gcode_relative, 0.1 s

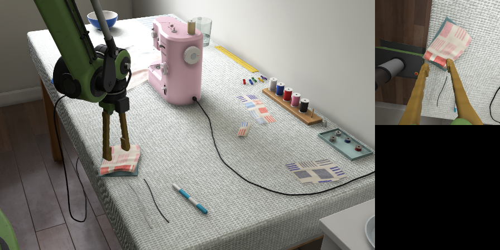R 449 314 72, 0 0 -100, 92 39 0, 48. Camera 174 -640 753, 39 76 -52, 90 -44 2

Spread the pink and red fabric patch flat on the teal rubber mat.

G91 G1 X-0.5 Y-0.1 Z0.1 A0.0 B0.0 C-9.3 S47.5
